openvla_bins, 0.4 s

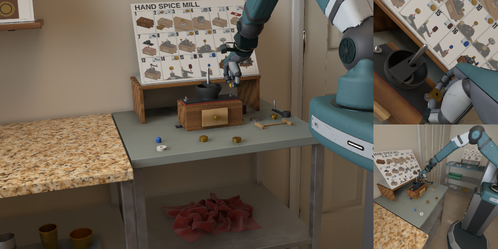R 152 -123 1524, 5 96 28, -29 -25 92, 11, tips 18 28 106, 18 64 108, 6 44 66. Base. Camera 1273, -5 -96 -28

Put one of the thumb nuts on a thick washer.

127 128 134 128 128 128 21 128 128 128 128 128 128 128 128 128 128 128 128
